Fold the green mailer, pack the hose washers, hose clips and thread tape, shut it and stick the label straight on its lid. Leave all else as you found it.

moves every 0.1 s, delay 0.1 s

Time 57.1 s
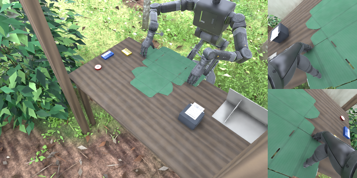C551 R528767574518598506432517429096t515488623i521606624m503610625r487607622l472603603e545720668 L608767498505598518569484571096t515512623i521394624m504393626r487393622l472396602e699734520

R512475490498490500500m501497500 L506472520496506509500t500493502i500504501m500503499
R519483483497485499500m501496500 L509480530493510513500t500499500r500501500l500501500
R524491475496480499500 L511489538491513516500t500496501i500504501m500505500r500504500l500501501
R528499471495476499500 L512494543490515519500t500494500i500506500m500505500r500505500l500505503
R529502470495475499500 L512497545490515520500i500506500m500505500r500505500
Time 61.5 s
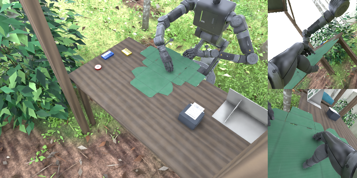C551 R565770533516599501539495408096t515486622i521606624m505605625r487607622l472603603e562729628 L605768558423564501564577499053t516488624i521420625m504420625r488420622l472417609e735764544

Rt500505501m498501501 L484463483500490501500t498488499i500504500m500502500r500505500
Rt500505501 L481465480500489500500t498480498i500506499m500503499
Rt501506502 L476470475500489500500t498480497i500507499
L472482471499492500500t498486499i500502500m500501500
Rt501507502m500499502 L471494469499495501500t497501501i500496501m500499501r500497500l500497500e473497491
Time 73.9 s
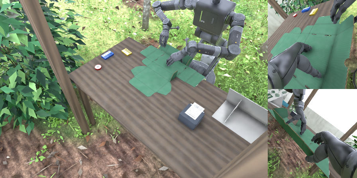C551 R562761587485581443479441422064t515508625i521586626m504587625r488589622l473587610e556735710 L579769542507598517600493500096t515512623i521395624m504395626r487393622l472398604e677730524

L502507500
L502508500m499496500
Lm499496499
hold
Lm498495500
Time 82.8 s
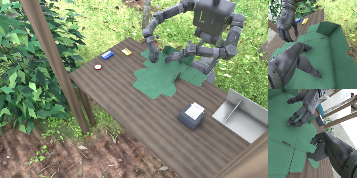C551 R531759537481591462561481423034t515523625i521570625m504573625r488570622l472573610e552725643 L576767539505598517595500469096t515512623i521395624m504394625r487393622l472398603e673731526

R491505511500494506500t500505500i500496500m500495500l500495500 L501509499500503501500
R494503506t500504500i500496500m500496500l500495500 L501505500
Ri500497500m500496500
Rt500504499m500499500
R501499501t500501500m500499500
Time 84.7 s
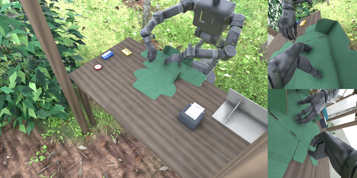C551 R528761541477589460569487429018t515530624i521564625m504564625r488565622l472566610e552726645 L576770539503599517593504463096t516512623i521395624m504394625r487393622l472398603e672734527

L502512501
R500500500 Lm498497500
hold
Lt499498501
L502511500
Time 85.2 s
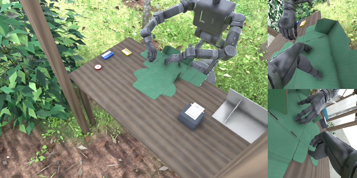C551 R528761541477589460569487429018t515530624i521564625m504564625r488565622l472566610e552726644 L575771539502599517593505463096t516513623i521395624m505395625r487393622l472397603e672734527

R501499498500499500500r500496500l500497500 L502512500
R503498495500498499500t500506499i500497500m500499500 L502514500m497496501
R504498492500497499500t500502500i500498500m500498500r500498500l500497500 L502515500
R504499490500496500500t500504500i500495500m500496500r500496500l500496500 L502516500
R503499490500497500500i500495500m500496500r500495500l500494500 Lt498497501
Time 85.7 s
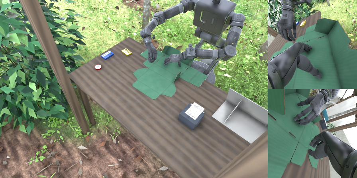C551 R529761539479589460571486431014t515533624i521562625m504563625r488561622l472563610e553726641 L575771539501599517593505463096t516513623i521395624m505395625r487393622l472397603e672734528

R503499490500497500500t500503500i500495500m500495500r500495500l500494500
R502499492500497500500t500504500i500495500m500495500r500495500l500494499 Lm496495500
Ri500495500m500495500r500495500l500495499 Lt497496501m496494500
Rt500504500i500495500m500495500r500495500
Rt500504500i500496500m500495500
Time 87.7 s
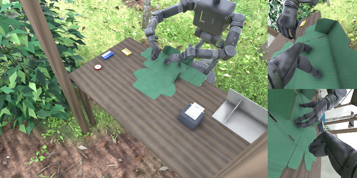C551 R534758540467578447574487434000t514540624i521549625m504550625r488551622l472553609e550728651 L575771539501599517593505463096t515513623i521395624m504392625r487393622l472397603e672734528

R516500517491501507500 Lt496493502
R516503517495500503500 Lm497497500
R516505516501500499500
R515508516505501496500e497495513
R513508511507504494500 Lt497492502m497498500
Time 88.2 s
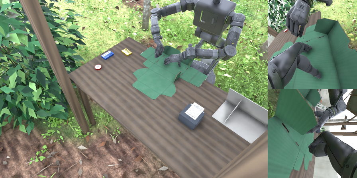C551 R543758549460570441574486434000t514540624i521549625m504550625r488551622l472553609e547732668 L575771539501599517593505463096t515513623i521395624m503392625r487393622l472397603e672734528

R511508505506508493500
R510506499505512494500 Lm498498500
R508504495503516496500i501501500
R507502493502518497500 Lt497491502m498499501
R506501492501519496500t501503499
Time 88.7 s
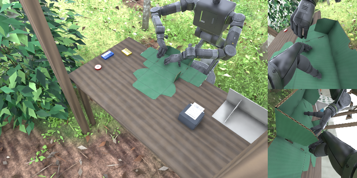C551 R548762551457578455558486420000t514540624i521549625m504550625r488551622l472553609e547729668 L575771539502599516593504463096t515513623i521395624m504392624r487393622l472397603e672734528

R505500492500519496500i500502500
R504500492500519497500
R503500492500517498500 Lt497490503m498500502
R502500493500514498500
R501500496500508499500
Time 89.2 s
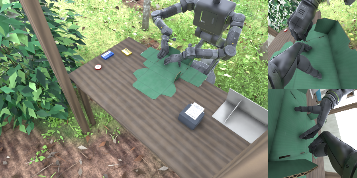C551 R550762548450581470529483406000t514540624i521549625m504550625r488551622l472553609e549734660 L575771539502599516593504463096t515513623i521395624m504392625r487393622l472397603e672734528

Lm498501502
Lm498501501
Lt496490502
Lm498502501
hold
R499501499 Lt496489503
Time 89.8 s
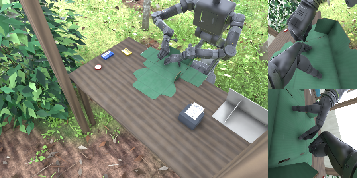C551 R550762547449581473524483405000t514540624i521549625m504550625r488551622l472553609e550735658 L575771539502599516593505463096t515513623i521395624m504392625r487393622l472397603e672734528

R499502499
hold
Rt500503498 Lt496489503m498503502
hold
Rt500504499i500501500 Lt496489503
R500501500499500501500t501504499
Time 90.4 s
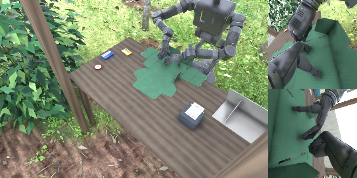C551 R550762547449581473525483405000t514540624i521549625m504550625r488551622l472553609e550736658 L575771539501599517593505463096t515513623i521395624m504392625r487393622l472397603e672734528

R501502501498500501500
R501503502498500502500 L502518501m498504502
R501503502498500502500
R501502501498500502500
L502518500t496488503
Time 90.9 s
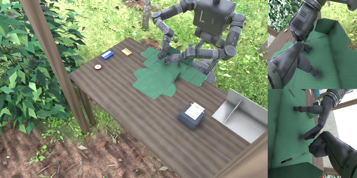C551 R551763548447579470525481405000t514540624i521549625m504550625r488551622l472553609e550737660 L575771539501599517593505463096t515513623i521395624m504393625r487393622l472397603e672734528

hold
Lm499505501
hold
R499500499501500499500i501502500
R498499499
R498498498502500498500 Lt496488502
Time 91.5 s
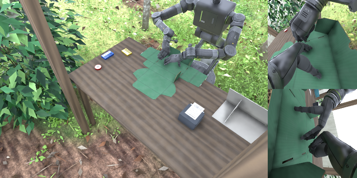C551 R551763548446579470525481405000t514540624i521549625m504550625r488551622l472553609e550738660 L575771539502599516593505463096t515513623i521395624m504393625r487393622l472397603e672734528

R498498498502500498500i500502500e498492497 Lm499506502
Ri500502500 Lt497487502
Ri500502500
R499501499 Lm498506503
Rt500503499 Lt496487503m498507503
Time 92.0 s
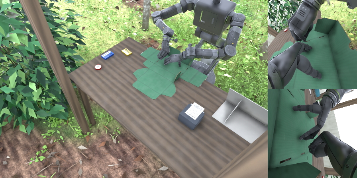C551 R550762547448580471525482405000t514540624i522549625m504550625r488551622l472553609e550735659 L575771539502599516593504463096t515513622i521395624m504392625r487393622l472397603e672734528

Lt496487503
Lm498508502
hold
hold
R499487500500500499500i501505502r500501500 Lt496485504
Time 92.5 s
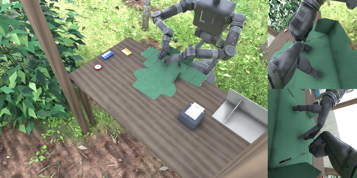C551 R550762547448580471525482405000t514540624i522549625m504550625r488551622l472553609e550735659 L575771539501599516593505463096t515514622i521395624m504393625r487393622l472397603e672734528

R498473500500500498500t501501499i501505501m500501500r500502500l500501501
R493466502497500494500t500494500i501510501m500507501r500507500l499507501
R487471504494500490500t500496500i501507500m500505500r500504500l500504500 L503516500
R479478507490499484500t500492501i500509500m500509500r500508500l501507500 L503510500501498498500m498508503
R474485509488499480500t501497501i499504500m500504500r500503500l501503500 L505503501501496499500
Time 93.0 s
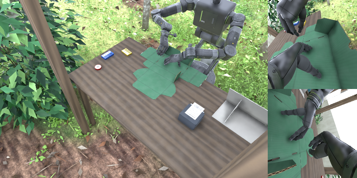C551 R547750548456583466523474406005t514536623i523557626m504555625r488556622l472558609e548731661 L575771539502599516593505463096t515512623i521395624m504392625r487393622l472397603e672734528

R471490510487499477500t501493501i499507500m500508500r500508500l500507500 L507498501501492502500t498486503m499509502
R472491510486499477500t501498500i499502499m500503500r500503500l500504500 L509494501501488504500t500489503
R472492511485499478500t500493500i500507500m500507500r500507500l500508500 L512492502501485506500t502493502m500502500
R472495511485499480500t500499500i500502500m500502500r500502500l500502500 L512491503501484507500t503499501m501495499
R468505508485496484500t500494500i500506500m500506500r500506500l500506500 L512491503501484508500t502509498m501493498
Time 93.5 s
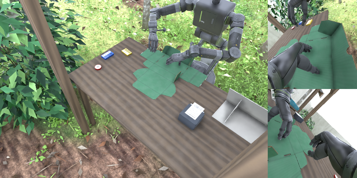C551 R533745553491583445509446417022t515528624i522565626m504565625r488565622l473567609e547733673 L579768539493598517598511481087t513500626i521395624m503400627r487393622l472397603e681735524

R465517505485494488500t500491500i499509500m500510500r500510500l500510500 L511492503502485507500t502512497e525502495
R465529499486493493500t500485500i499514500m500513500r500513500l500515500 L510496502502487506500
R469536493487494497500t501500500i500500499m500501500r500501500l500500499 L508499501501490505500
R479537489490496500500t500499500i500500499m500501500r500501500l500500499 L505504501500494503500
R488532489494499501500t500496500i500504500m500505500r500505500l500504500 L503507501500497502500t500501500
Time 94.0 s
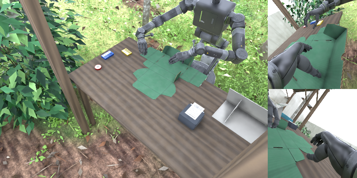C551 R516757552509567426506426433040t515519624i521574625m504574626r488574622l472576609e554748666 L583766540478596516598522504096t515511623i521395624m504394625r487393622l472397603e693737522

R495519493t500493500 L502508501
R499506498500500500500 L502508500
hold
L501505501
hold
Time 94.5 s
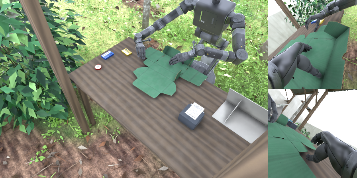C551 R514763550510564424507423436052t515513624i521580626m504581626r488581622l472583610e558751657 L583769540477596515597523506096t515512623i521395624m504394625r487393622l472397603e695739522

Lt500501500
L501502500500500500500
hold
R502498501
R503498501
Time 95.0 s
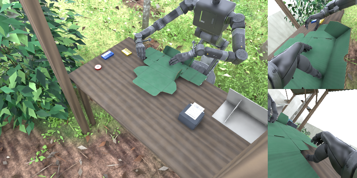C551 R514763550510565424507424436052t515513624i521580626m504581626r488581622l472583610e558751657 L583769540477596515597522506096t515512623i521395624m504394625r487393622l472397603e695739523

R503498501
hold
hold
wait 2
L501503501
L501504501
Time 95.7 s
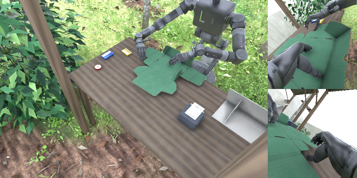C551 R515763550510565424507424436052t515513624i521580626m504581626r488581622l472583610e557751658 L583769540477596515597522506096t515512623i521395624m504394625r487393622l472397603e695739523

L501505500
Lt501500500
hold
hold
R503499495 Lt500499500r500500499
R506499489
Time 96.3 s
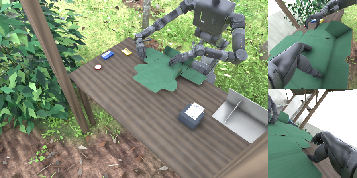C551 R515763550510565424507424436052t515513624i521580626m504581626r488581622l472583610e558751658 L583769540477596515597522506096t515513623i521395624m504394625r488393622l472397603e694740523

R509500483499500501500
R510500482 L501503501500500500500
R510499482 L500503501501500496500
R508499486 L498503500501500491500t500498501r500500501
R505499492 L496503500501500486500t500498500
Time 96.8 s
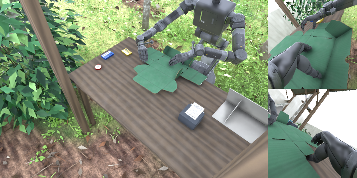C551 R518763542509564424508423436052t515513624i521580626m504581626r488581622l472583610e559751652 L583770540480597516598520506096t515513622i521395624m504393625r488393621l472397603e693739523

R504497497 L496502501501500483500
R507490497503499501500 L497501501501500484500
R511482494506497501500t501501500e491485500 L498500501501500487500
R516477487509495502500e488476494 L500503501501500492500t500501501m500500501
R520478482512494502500e490471486 L501505501
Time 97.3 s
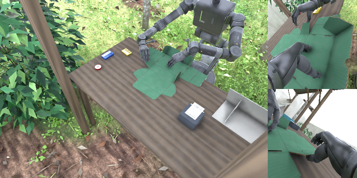C551 R522760538510567427510426434053t514513624i521580626m504581626r488581622l472583610e558749650 L581769540504598517600495507096t515511623i521395624m504394625r488393622l472397603e681733523

R524483477514494503500t501502500 Lt500501500
R526490475515495503500
R527499475516496504500
R526506475516498504500 Lm500499501
R524514477515501504500t502503500
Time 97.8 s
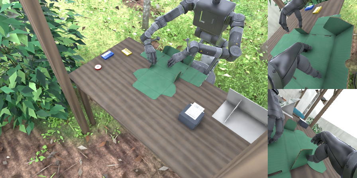C551 R534756526512585449520448417053t514512624i521580626m504581626r488581622l472583610e556735640 L581769540505598517600494507096t515512623i521395624m504394625r488393622l472397603e680732524

R520520480513505503500
R515522485510507502500
R510519489507507502500 Lm500499501
R504511495
R501504499501502500500
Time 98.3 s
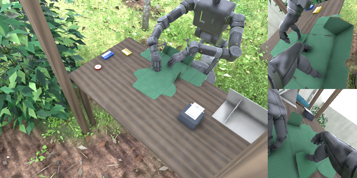C551 R542765518505594465515465407051t516515624i521580626m504581626r488581622l472583610e561730629 L581769540504598517600494507096t515512623i521395624m504394625r488393622l472397603e680732524

Lm500499501
Rt500499500
hold
hold
Rt500498500
Lm499499501
hold
Rt500498501
Rt500497501
Lm499498501
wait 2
Rt500496500
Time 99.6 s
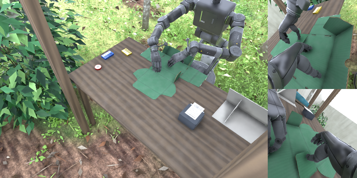C551 R542765518505594466513466407051t515514624i521580626m504581626r488581622l472583610e562730628 L581769540504598517600494507096t515512623i521395624m504394626r488393622l472397603e680732524

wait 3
Rt500496500
hold
Lm500498500
Rt500496500
hold
hold
Rt500495501 Lm499498500
hold
hold
R500498504499496503500t500497500i500499500r500499500
R499493507498492507500t500500499i500498500m500498500r500498500l500499500
R497487510497489510500t500504499
R496485512497487511500t501510499i500495499m500497499r500497500l500497500 L501505501
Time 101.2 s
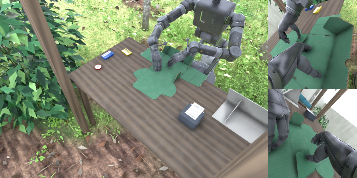C551 R542763519501594465522466409051t515513624i521579626m504580626r488580622l472582610e561730629 L581769540504598517600494507096t515512623i521395624m504394625r488393622l472397603e680732524

R496487513498486512500t501516498i500491499m500495499e493492507 L501499501501503497500
R495491513499487513500t501515498i500492499m500495499r500496500l500496500 L500493500501506498500
R494494514500487514500t501515497i500491499m500494499 L497491498501510501500m500498501
R494496514500487513500t500506499i500495499m500495500r500495500l500495500 L496491496501514504500m500501500
R494497515499486513500t500504500i500496500m500495500 L497496494501516505500m501502500
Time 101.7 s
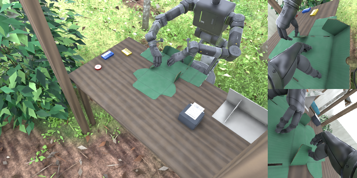C551 R538759526488592462550473418021t516533621i521567624m504572624r488575622l472577610e557727634 L580767539506598518600494497096t515512623i521395624m503391626r488393622l472397603e679732524

R492500515499486513500t500503500i500496500m500495500r500493500l500493500 L497500494501517505500
R490503515499487511500t501511497i500492499m500494499 L497505495500515504500
R488505514498489510500t499492503i500502501m500500501r500498500l500499500 L497507497500512504500
R488507513498492508500t499492503i500502501m500497501r500496500l500496500 L499509498
R490507511499495506500t499494502i500502501m500501501 L500508500500503501500
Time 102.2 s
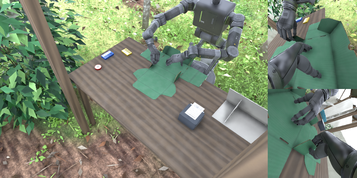C551 R533760532478587456572484432015t516535623i521563624m504567625r488568622l472571610e555727637 L578769536503598517596502471096t515512623i521395624m504393625r488393622l472397603e676734525

R494504507500497504500t500508498i500495499m500498499 L501505500500501500500
Rt500499500i500501500m500500501
Rt500502500i500499500m500498500
Rt500494502i500502501m500499501
Rt500499501m500499500
Rt500496501 L501504501
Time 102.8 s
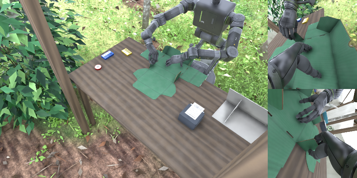C551 R530762535476586455575487435016t515532624i521563625m504564625r488565622l472567610e555728639 L578770536503598518595503470096t515512623i521395624m504393625r488393622l472397603e676735526

L501506501m499501500
L501509501
L501511500
L502512500m499500501
hold
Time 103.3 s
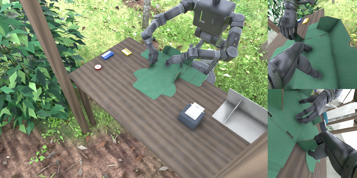C551 R530761535476586455575487435019t515530624i521563625m504564625r488565622l472567610e555728639 L578771536501598518595504470096t516513622i521395624m505395624r488393622l472397603e676735526

hold
Lt499498501
Lm498499502
L502514500m498498502
Rt500503500i500497500m500496500r500497500l500496500 Lt499498500
Rt500505499i500498500m500498500 L503516501m497498501
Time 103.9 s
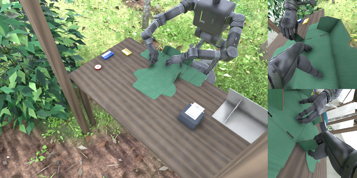C551 R530761535476586455575487435019t515530624i521563625m504564625r488564622l472567610e555728638 L578771536500598518595505470096t516513623i521395624m505395625r488393622l472397603e676736526

R499499500t500501500i500499500r500497500l500496500 Lm497497501
R499499500499501500500t500504500i500496500m500496500r500496500l500496500 Lt498496501
Rt500506498i500496499m500497499r500494500l500495500
R499499500t500499500i500499500m500499500r500497500l500498500 Lt498495501m497496501
Rt500503500i500496500m500495500r500495500l500494500 Lm497496500
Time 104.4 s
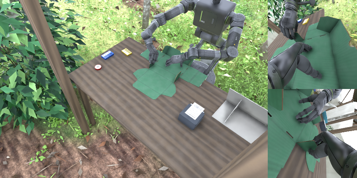C551 R530761535476586454574486435007t515537623i521558625m504559625r488557622l472559610e555728639 L578771536500598517595505470096t516513622i521395624m505395626r488393622l472397603e676736526

R500499500t500501501m500496500r500494500l500494500 Lt498494501
Ri500495500m500495500
Rt500502500i500495500m500495500r500498499 Lm496497500
R500500500500500499500t500504499i500498500m500499500r500498499l500498499
Rt501512495i500495497m500499498r500497499
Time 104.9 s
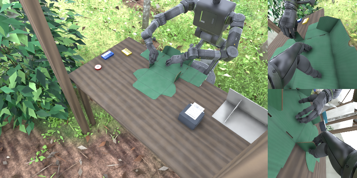C551 R530761535476586454574486435001t515536624i521553626m504553626r488553622l472553610e555728639 L578771536501599517595504470096t515512623i521395624m504393625r488393622l472397603e676736526

Rt502520492i499492495m500497497r500497499 L501516500
Rt502520492i499492496m500496497r501495498
Rt503522491i499490496m501495498r501494497
R501498501499500501500t504524489i500489495m501494497
R505495506496501503500t504525488i500488494
R509492511493502506500 Lm496498501
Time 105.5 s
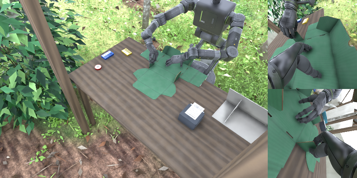C551 R530761535476586454574486435000t515539623i520552624m504553624r487553622l472551609e555728639 L578771536501599517595504470096t516512623i521395624m504393625r488393622l472397603e676736526

R513491516491502508500i498489495 Lt497495501
R517492519490502509500e488509544
R518495520489502509500t504526488e490507543
R520498521491501507500
R520502521 Lm495497501
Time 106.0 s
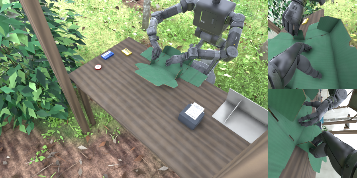C551 R535757541462572442574487434000t514539624i521551624m505553624r487553622l472551609e549733658 L578771536501598517595504469096t516513622i521395624m505394625r488393622l472397603e676736526

R519505520500500498500 Lt497494501
R517509518504501495500t506526488m500495498r502493497
R515511514507503493500t508526488 L501517499
R513511509508507493500t509526488 Lm494498501
R511511504507511493500 Lm494499501
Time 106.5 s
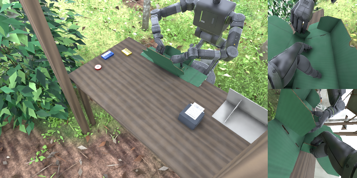C551 R544758550461572442573486433000t511539623i521551624m504553624r488554622l472551609e548734668 L578771536501598517595504469096t515512623i521395624m505393625r488393622l472397603e676736526

R509510499505515494500
R507508496503517495500t511526488r501492496
R506507494502519495500
R505507494502519495500
R504506494501519495500 Lm494500500
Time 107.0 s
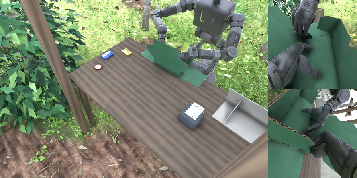C551 R549760550455578457553485417000t511540623i521551624m504553624r488555622l472551609e548735666 L578771536501598517595505469096t515512623i521395624m504393626r488393622l472397603e676736526

R503505493501519496500t512525488r501492496
R502505494500516497500
R501504496500512497500t513526488
R499504498500507498500
Lm495501501
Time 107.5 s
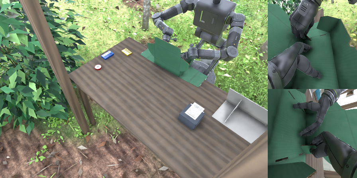C551 R550761547448580470528483405000t512540623i521551624m504554625r488557622l472551609e551739658 L578771536501598517595504469096t515512622i521395624m504392625r488393622l472397603e675736527

hold
Rt514525488r501492496
hold
Lm496502502
R499505502
R500505503499501500500
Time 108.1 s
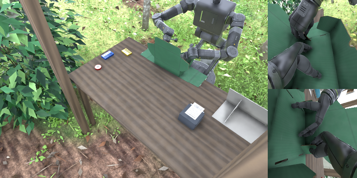C551 R550761547448580471526483405000t513540623i521551624m504554625r488557621l472551609e551740658 L578771536501599517595504469096t515512622i521395624m504392625r488393622l472397603e675736527

R500506503498501501500
R500506503498501501500 L501517499m496503502
R500506502
Rt514526488m500493497r500493497 Lt497495500
Lm496503501
